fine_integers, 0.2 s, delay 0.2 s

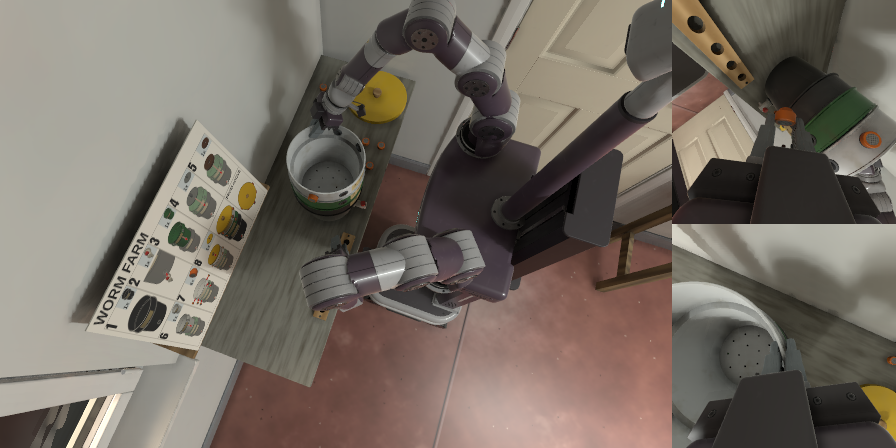R 516 -95 282, 40 29 -87, 59 -81 1, 10. L 335 182 193, 35 -68 -65, 67 -30 68, 26. Base. Camera 225 455 1310, 12 -28 -95, -94 -35 -2
51641,-9537,28168,-27550,-8948,-7343,950,33524,18230,19288,20184,10481,51,2600,0,0,0

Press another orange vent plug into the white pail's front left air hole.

51573,-9522,28198,-27497,-8901,-7303,9,33670,15937,24694,21463,4052,2209,5,22,17,-1
